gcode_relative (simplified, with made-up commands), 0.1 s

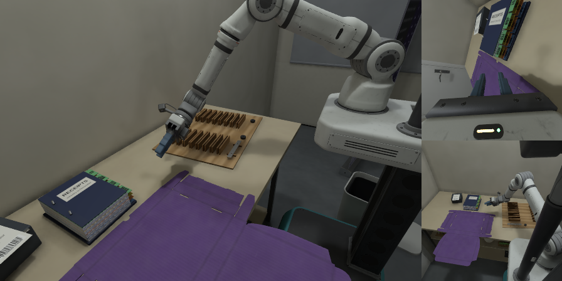R 588 475 139, 4 87 -49, 42 -46 -78, 28. Base. Camera 125 904 535, 46 -73 -51, -86 -51 -3

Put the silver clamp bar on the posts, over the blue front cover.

G91 G1 X-6.7 Y-13.9 Z-2.5 A-2.4 B-1.5 C3.0 S28.3
